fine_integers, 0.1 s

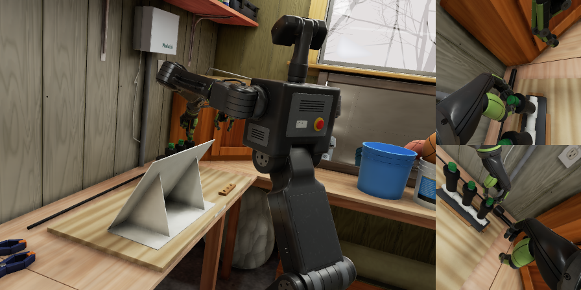R 584 -127 250, 0 0 -100, 71 71 0, 36, tips 15 21 125, 24 72 126, 6 72 125, -10 40 66, -21 39 59. L 608 54 211, 2 0 -100, -95 30 -2, 17, tips 15 -31 123, 24 -64 125, 7 -62 125, -10 -42 56, -22 -42 51. Base. Camera -830 901 584, 79 -56 -24, -55 -83 12
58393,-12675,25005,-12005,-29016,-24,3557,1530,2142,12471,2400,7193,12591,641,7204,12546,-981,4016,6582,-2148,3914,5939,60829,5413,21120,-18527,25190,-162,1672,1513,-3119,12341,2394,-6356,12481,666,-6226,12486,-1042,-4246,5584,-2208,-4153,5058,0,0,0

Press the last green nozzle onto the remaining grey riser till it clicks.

58389,-12681,25023,-12007,-29018,-19,3528,1541,2121,12473,2397,7198,12589,637,7162,12542,-983,4016,6593,-2126,3917,5944,60757,5438,20621,-18516,25198,-164,208,1622,-4193,12052,2300,-5820,12364,640,-5673,12274,-1066,-4230,5589,-2172,-4152,5043,0,-7,3
